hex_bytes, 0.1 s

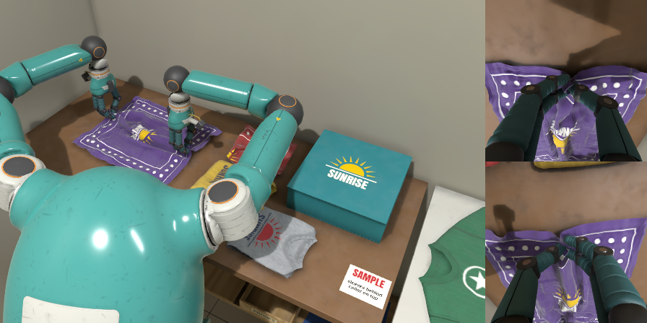R -173 858 997, -1 100 -1, -54 -1 -84, 0, tips 0 -8 146, 12 5 147, -12 4 147. L -433 860 1168, 0 100 -1, 56 0 83, 0, tips 0 10 146, 12 -2 146, -12 -2 147. Base. Camera 897, 0 68 74, 100 0 0

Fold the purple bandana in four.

8057FB7A28097FA805FFF8008008008008008008008008007FE8017A07F48087F2FFF800800800800800800800800800800800800
